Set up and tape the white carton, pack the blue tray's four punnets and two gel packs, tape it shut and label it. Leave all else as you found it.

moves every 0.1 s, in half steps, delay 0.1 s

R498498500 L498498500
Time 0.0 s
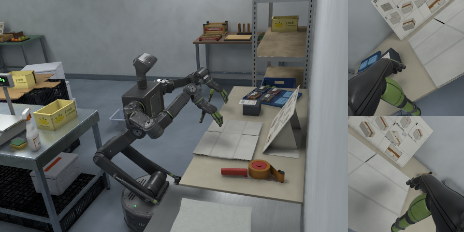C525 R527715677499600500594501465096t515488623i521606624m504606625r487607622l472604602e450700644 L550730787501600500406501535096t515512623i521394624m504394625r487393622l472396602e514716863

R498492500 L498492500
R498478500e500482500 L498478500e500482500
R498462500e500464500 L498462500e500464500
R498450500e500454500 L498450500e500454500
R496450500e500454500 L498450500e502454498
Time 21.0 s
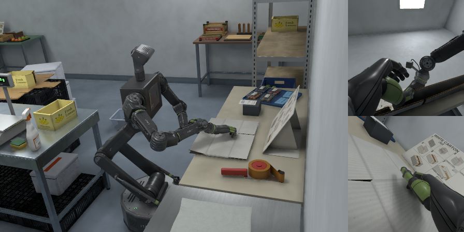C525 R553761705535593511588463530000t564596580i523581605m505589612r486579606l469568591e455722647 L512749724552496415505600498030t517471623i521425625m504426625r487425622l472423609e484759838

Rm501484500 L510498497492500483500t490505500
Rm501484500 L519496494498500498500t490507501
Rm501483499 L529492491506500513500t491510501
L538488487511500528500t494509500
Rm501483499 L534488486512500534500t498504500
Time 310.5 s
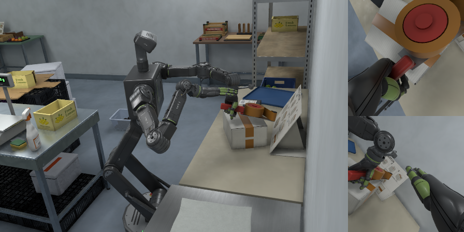C525 R536674642541591509589458518029t555604574i527643597m504653602r483645597l460623585e459687585 L557712677481582446485443419000t508450616i521463602m505463571r491468567l480466578e526662749

hold
L503496506500500498500
L501496504502500496500
hold
L496494500503500494500
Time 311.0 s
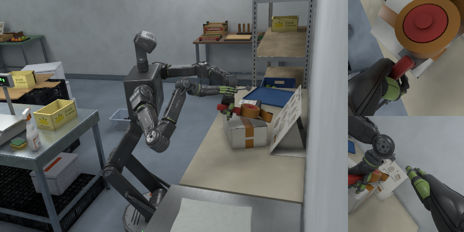C525 R536672641541591509589458518029t555604574i527643597m504653602r483645597l460623585e459685584 L554712676482583448489445417000t508450616i521463602m505463571r491468567l480466578e526660747

L498496502
hold
L499496506502500496500
R497498506 L499496506
R497498508 L499496506
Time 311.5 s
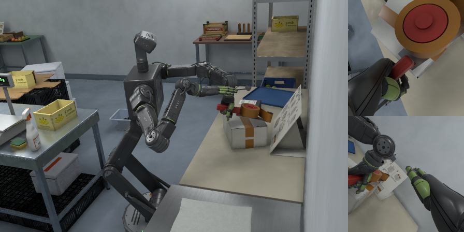C525 R536672641541591509589458518029t555604574i527643597m504653602r483645597l460623585e458685584 L554712675482584449489447416000t508450616i521463602m505463571r491468567l480466578e526660747

R497496508
hold
hold
L498494504
hold
B503493494
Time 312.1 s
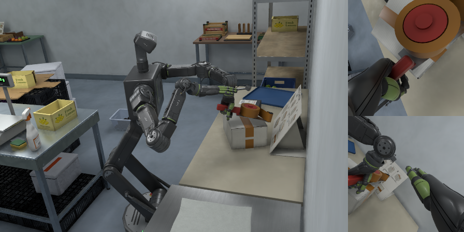C525 R536672642541591509589458518029t555604574i527643597m504653602r483645597l460623585e459685584 L554712676482584449489447416000t508450616i521463602m505463571r491468567l480466578e526660747

B507482483
B511470472
B514460463
B516453457
B517451455
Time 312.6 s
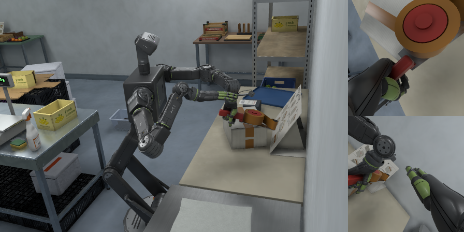C525 R533672618542591505590458510029t555604574i527643597m504653602r483645597l460623585e452685571 L554712650478584450481446418000t508450616i521463602m505463571r491468567l480466578e531660727

B517452456
L497494510501500494500 B515457460
R498494514 B512465467
L501494510 B508477478
B504489490
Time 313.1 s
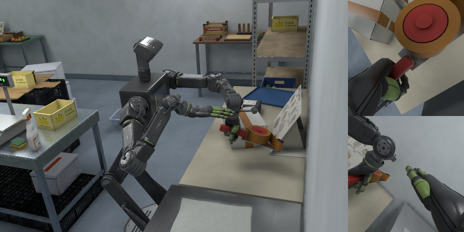C525 R522672580542591500590458497029t555604574i527643597m504653602r483645597l460623585e435685544 L548712608472585455469448421000t508450616i521463602m505463571r491468567l480466578e537659688

hold
hold
hold
R497500494500500500500
hold
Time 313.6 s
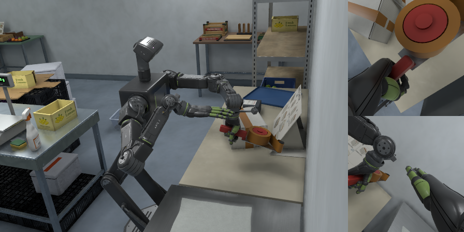C525 R521671580542591498591458496029t555604574i527643597m504653602r483645597l460623585e433685542 L547712608471584455468447422000t508450616i521463602m505463571r491468567l480466578e538659684

hold
hold
hold
hold
L498562502
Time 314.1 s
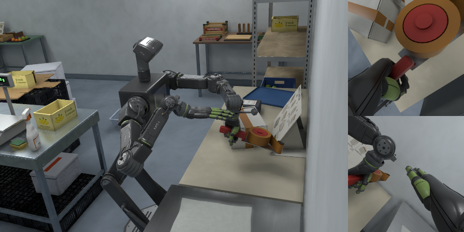C525 R521672578542591499591458496029t555604574i527643597m504653602r483645597l460623585e432685541 L547712607471584455468447421000t508450616i521463602m505463571r491468567l480466578e537659683

L496626498
L494642499
L496618500e485560492
L496596501499500496500e483554488
L498572504e483552490
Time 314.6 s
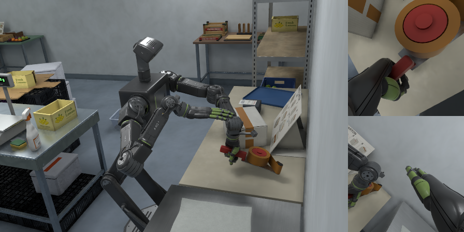C525 R521672578542591499591458496029t555604574i527643597m504653602r483645597l460623585e432685541 L547742606471584455468447421000t508450616i521463602m505463571r491468567l480466578e535675681

L498554504
L498544504
L500530502
L500520504
L500510504
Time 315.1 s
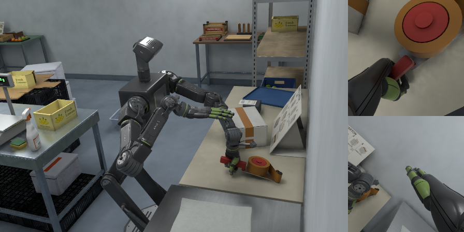C525 R521672578542591499590458496029t555604574i527643597m504653602r483645597l460623585e432685541 L547755606473584454467447422000t508450616i520463602m505463571r491468567l480466578e532684680

hold
hold
hold
L498496504503500508500t504512506i500486516m500499522r500500518l499491516
L498490504t506529508i501463525m499457558r495455556l491456532
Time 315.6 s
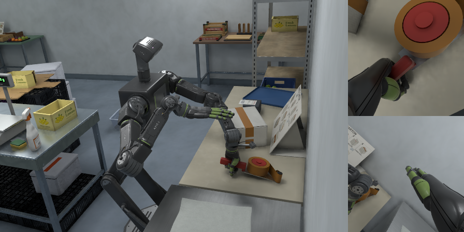C525 R521672578542591499591458496029t555604574i527643597m504653602r483645597l460623585e432685541 L547757606474585454467447422000t508450617i520463602m505464571r491468568l480466579e532685680

L498484502t506531507i502458522m499448557r494438553l492453527
L498480502t505515502i501471509m499472530r496448530l494463511
L499490506t502501500i501486502m499494502r500492502l498492500
L501502508t501494500i500493501l501507500
L499502506500500500500t500494500i500495501m500502499r501513498l501509500
